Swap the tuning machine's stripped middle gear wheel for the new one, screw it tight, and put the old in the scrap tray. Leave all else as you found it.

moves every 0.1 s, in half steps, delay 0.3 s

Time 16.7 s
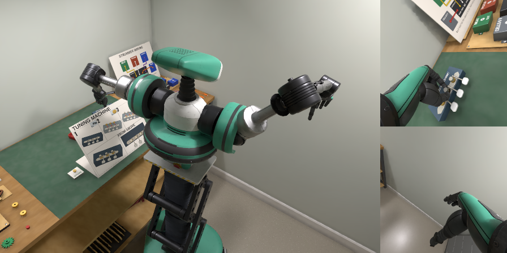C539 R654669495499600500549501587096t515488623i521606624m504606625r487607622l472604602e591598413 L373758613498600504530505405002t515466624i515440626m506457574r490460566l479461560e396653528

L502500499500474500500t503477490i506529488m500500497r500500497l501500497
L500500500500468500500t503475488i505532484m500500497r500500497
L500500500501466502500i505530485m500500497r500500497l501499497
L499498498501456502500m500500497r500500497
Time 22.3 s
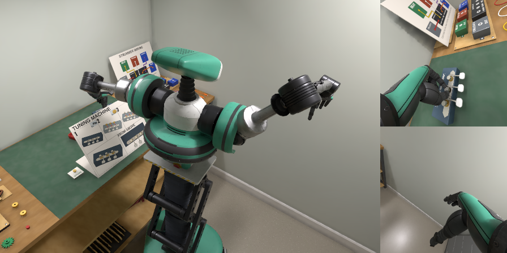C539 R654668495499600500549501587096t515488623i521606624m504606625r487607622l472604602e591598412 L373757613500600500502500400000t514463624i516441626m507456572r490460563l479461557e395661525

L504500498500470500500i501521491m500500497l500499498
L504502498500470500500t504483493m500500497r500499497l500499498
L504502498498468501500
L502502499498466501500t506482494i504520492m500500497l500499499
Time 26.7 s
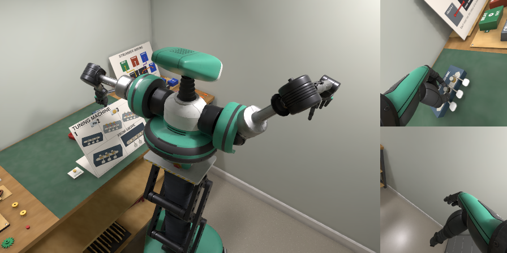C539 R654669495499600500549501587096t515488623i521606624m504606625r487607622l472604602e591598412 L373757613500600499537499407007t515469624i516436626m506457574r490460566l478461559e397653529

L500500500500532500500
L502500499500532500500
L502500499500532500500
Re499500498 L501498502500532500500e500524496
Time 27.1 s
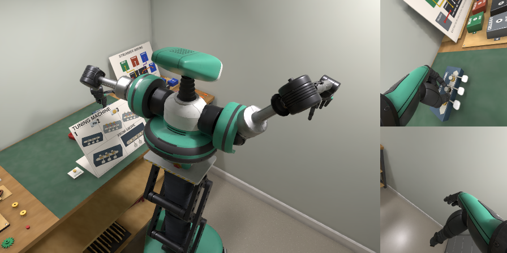C539 R654669495499600500549501587096t515488623i521606624m504606625r487607622l472604602e591598412 L372757613500600499518499402007t515469624i516436626m506457574r490460566l478461559e396656527

L501498502502528499500
hold
hold
hold
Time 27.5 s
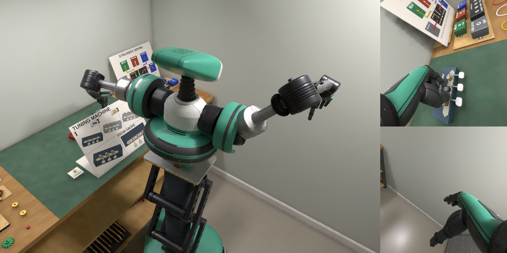C539 R654668495499600500549501587096t515488623i521606624m504606625r487607622l472604602e591598412 L373757613500600499495499400007t515469624i516436626m506457574r490460566l478461559e395661526

Lt500497500i500505499
L500498500500498500500t500496500i500507499
Lt500496500i500506500
L500500500500496500500t500496500i500499500
L500500500500494500500t500496500
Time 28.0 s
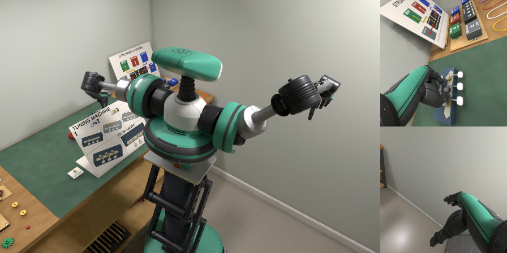C539 R654669495499600500549501587096t515488623i521606624m504606625r487607622l472604602e591598412 L373757613500600500489500401006t515469624i516438626m506457574r490460566l478461559e395662526

L499500498500492500500t500497499i501507498
L500500500500484500500t501492497i502514496m500500497r500500498l501500498
L500500500500476500500t501486495i503520494r500500497
L499500498498474501500t501485494i503519493m500500497r500500497l501500497
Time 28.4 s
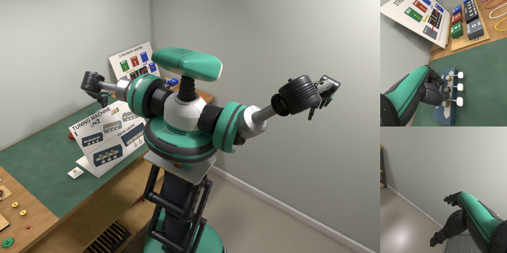C539 R654669495499600500549501587096t515488623i521606624m504606625r487607622l472604602e591598412 L373757613500600500492500400001t515464625i516439626m506457574r490460566l478461559e395662526

L501500497500472500500t502484494m500500497r500500497
L501500497500472500500m500500497r500500497l501500498
L499500498500472500500t502485495m500500497r500500497l500499498
L499502498500474500500m500500497r500500497l500500498
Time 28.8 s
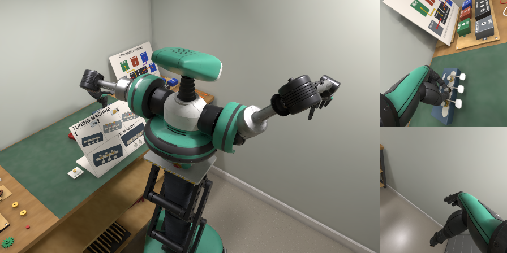C539 R654669495499600499549501587096t515488623i521606624m504606625r487607622l472604602e591598412 L373757613500600500506500400000t515464624i516442626m506457571r490460563l479461557e395659526

L503502497500472500500m500500497r500499497l500500498
L503502497500470500500
L503502497500470500500m500500497r500499498l500499498
L501502497500470500500
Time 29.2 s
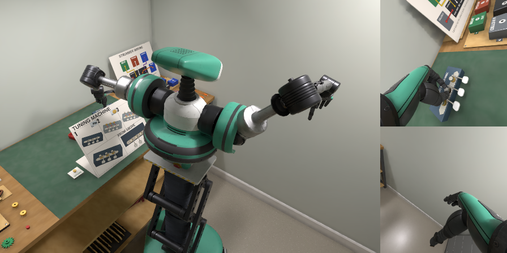C539 R654669495499600499549501587096t515488623i521606624m504606625r487607622l472604602e591598412 L373757613500600500526500403000t515464624i516442626m506456568r490460560l479460554e396655528

L502502499498470501500
L502502499498470501500t503486495m500499498r500499499l500499499
L502502499500470500500
L502502499500454500500
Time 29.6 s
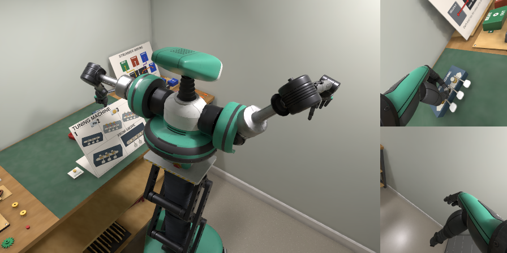C539 R654669495499600499549501587096t515488623i521606624m504606625r487607622l472604602e591598412 L373757613500600500545500411000t514463624i516441626m506456564r490459557l478459552e397653529

L502502499500426500500r499498499
L502502499500404500500
L504502500500396500500
L504502500498394501500
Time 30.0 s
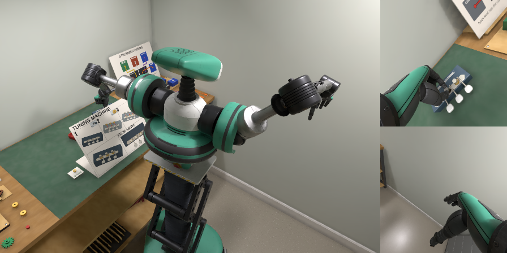C539 R654668495499600500549501587096t515488623i521606624m504606625r487607622l472604602e591598412 L373757613500600500566500425000t515463624i516442626m506455562r490458556l478458551e397654530

L504502500498394501500
L504504500498404501500
L504502500498424501500
L504502500499442498500
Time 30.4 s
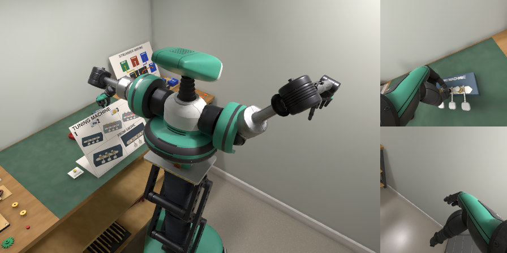C539 R654669495499600500549501587096t515488623i521606624m504606625r487607622l472604602e591598412 L373757613500600501599500487000t515464624i516442626m506455562r490457556l478458551e402662538

L503502503499448498500
L504502500499456498500
L506502499500474500500
hold
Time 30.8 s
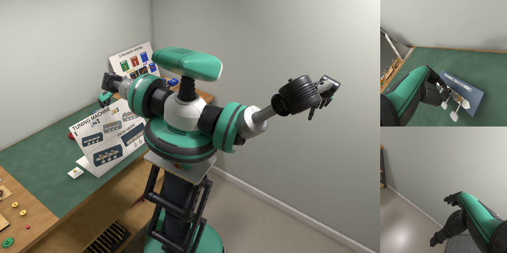C539 R654669495499600500549501587096t515488623i521606624m504606625r487607622l472604602e591598412 L373757613500600501588500547001t515464624i516443625m506455562r490457556l478458551e416675550

hold
L505502502499500498500
hold
L505502502
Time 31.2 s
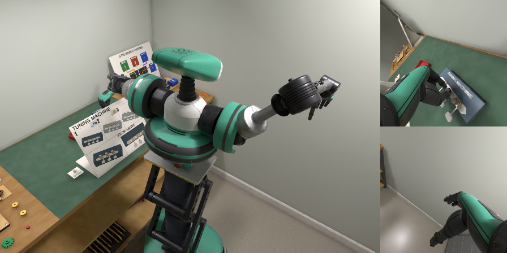C539 R654669495499600499549501587096t515488623i521606624m504606625r487607622l472604602e591598412 L373757613499600500580500561001t516465624i516443625m506455562r490457556l478458551e422678553

L505502502499502498500t501489496i502511496
L503502503499506498500t500497499i500503499
L503502501499514498500t500501500i500499500
L503502501499534498500t500502500i500499500
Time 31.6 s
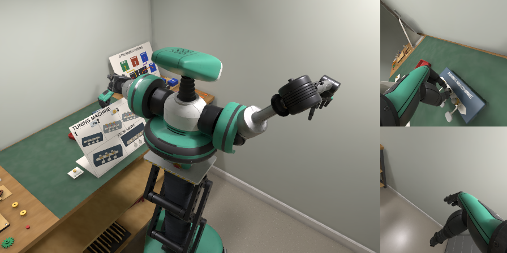C539 R654669495499600500549501587096t515488623i521606624m504606625r487607622l472604602e591598412 L373757613499600500579501561001t516464624i516443625m506455562r490457556l478458551e423679554

L503500501499552498500t500502500i500499500
L502500499499560498500t500503500i500499499
L500498500499574498500i500498499
L500498500500590496500
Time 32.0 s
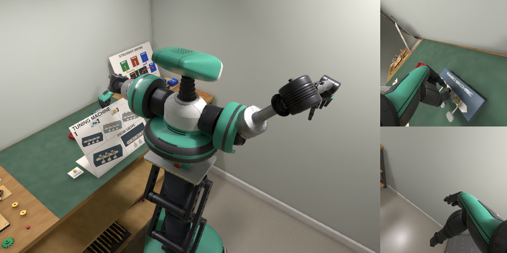C539 R654669495499600500549501587096t515488623i521606624m504606625r487607622l472604602e591598412 L373758613499600500586501551003t515466624i516440626m506455562r490457556l478458551e417676551

L499498498500602496500m500500501
L498498496499606498500m500500502r500501502l500501501
L499498498499606498500m500501507r500502506l501502505
L499498498501604497500m500503506r500502504l501501504e477462462
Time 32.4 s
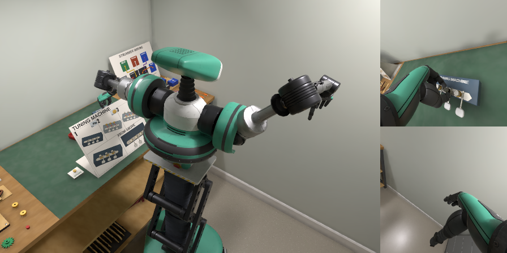C539 R654669495499600500549501587096t515488623i521606624m504606625r487607622l472604602e591598412 L373758614500600500600500490007t515469624i516438625m506455562r490457556l478458551e402662537

L497498499501582497500m500501507r500501506l501502504
L498498501502550499500m500500505r500501505l501502503
L498500501502530499500l501501502
L498498501502526499500l500500501
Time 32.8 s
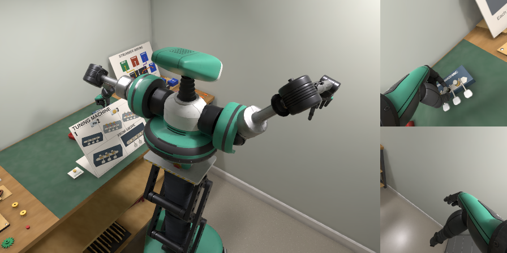C539 R654669495499600500549501587096t515488623i521606624m504606625r487607622l472604602e591598412 L373758613500600499572500430007t515469624i516437625m506457568r490459560l478460555e398655531

L498498501500524500500l500499501
L500498500500524500500
L500500500499524498500t500501500m500499501r500500501l500500501
L497500499500524500500l500500501
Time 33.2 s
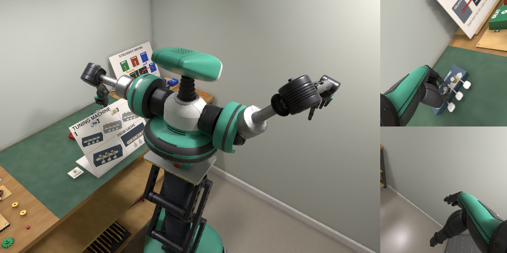C539 R654669495499600500549501587096t515488623i521606624m504606625r487607622l472604602e591598412 L373757613500600500548500412006t515469624i516437625m507457573r490460565l479462558e397653530

L498498501500524500500
L498498501500526500500
L500498500500528500500
L500500500500530500500
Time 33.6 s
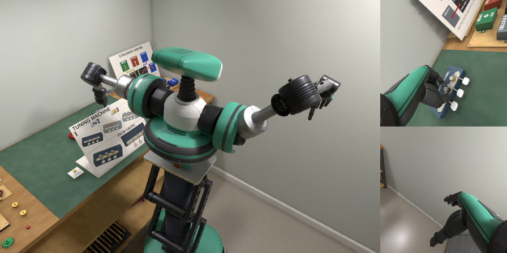C539 R654669495499600500549501587096t515488623i521606624m504606625r487607622l472604602e591598412 L373757613500600499532499405007t515469624i516437625m507456574r490460566l478461559e397653530

L500500500500530500500
L503500501500530500500
L503498501500530500500
L501498502500530500500
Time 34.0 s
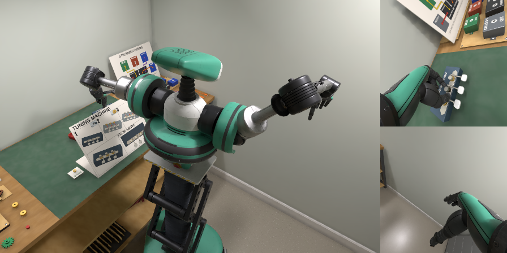C539 R654668495499600500549501587096t515488623i521606624m504606625r487607622l472604602e591598412 L372757613500600499513499401008t515470624i516437625m507456574r490460566l478461559e395657527

L500498500502520499500
hold
hold
hold
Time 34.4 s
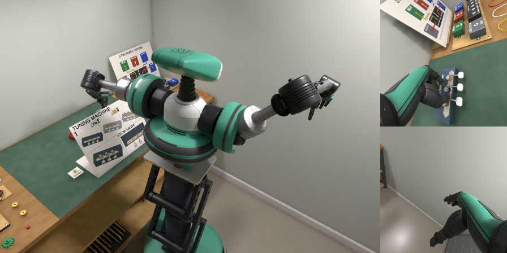C539 R654668495499600500549501587096t515488623i521606624m504606625r487607622l472604602e591598412 L373757613500600499492499400008t515470624i516437625m507456574r490460566l478461559e396660527

Lt500499500
L500500500500498500500t500496500i500503500
L498500501500496500500
L498500501500496500500t500497500i500504500
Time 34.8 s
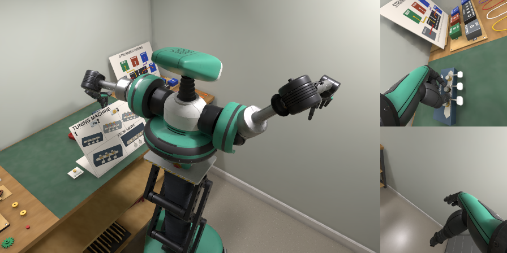C539 R654669495499600500549501587096t515488623i521606624m504606625r487607622l472604602e591598412 L373757613500600500488500401008t515470624i516437625m507456574r490460566l478461559e396661527

L500500500498494501500t500497500i500499500
L501500497498492501500t500497500
L501500497500486500500t500497500
L500500500500478500500t500498499i500505499
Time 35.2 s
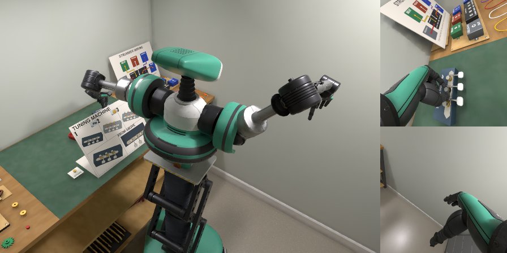C539 R654669495499600500549501587096t515488623i521606624m504606625r487607622l472604602e591598412 L373757613500600500491500400003t515466624i516439625m507456574r490460566l478461559e396661527

L500500500500474500500t501492497i502512497m500500498r500500498l501499498
L500500500500474500500t501486495i503517495m500500497r500500497
L500500500500474500500m500500497r500500497l501499497
L502500499500474500500t501485495i502516494m500500497r500500497
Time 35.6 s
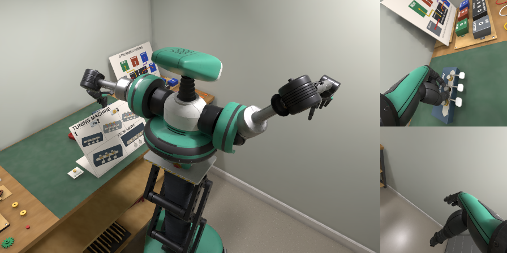C539 R654668495499600500549501587096t515488623i521606624m504606625r487607622l472604602e591598412 L373757613500600499503499400001t515464624i515439625m507456574r490460566l478461559e395659527

L502498499500472500500m500500497r500500497l500500498
L502500499500472500500t503485494m500500497r500500497l500500498
L501500497500474500500m500500497r500500497l500500498
L501500497500474500500
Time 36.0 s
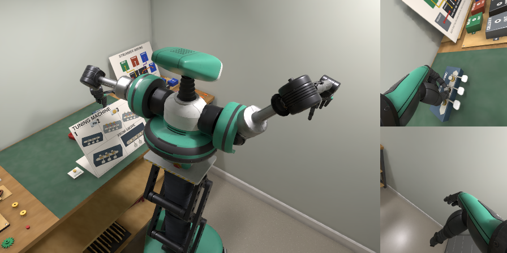C539 R654669495499600500549501587096t515488623i521606624m504606625r487607622l472604602e591598412 L373757613500600500522500402000t514463624i516441625m507456570r490460562l479460556e396656528

L502500499500472500500m500500497r500499497l500499498
L502500499500472500500
L500500500500472500500t504486495m500500497l500499498
L500500500500474500500
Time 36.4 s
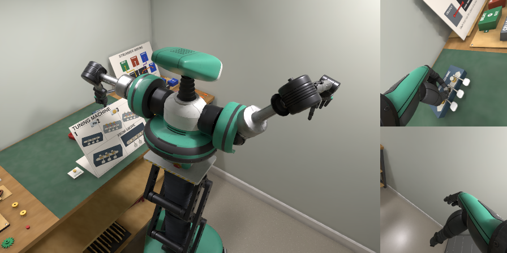C539 R654668495499600499549501587096t515488623i521606624m504606625r487607622l472604602e591598412 L373757613500600500540500408000t514462623i516440625m507456567r490460559l479460553e397652531

L502500499500474500500m500499498r500499499l500499499
L503500501500464500500
L503500501500436500500
L503500501501408502500r500499499
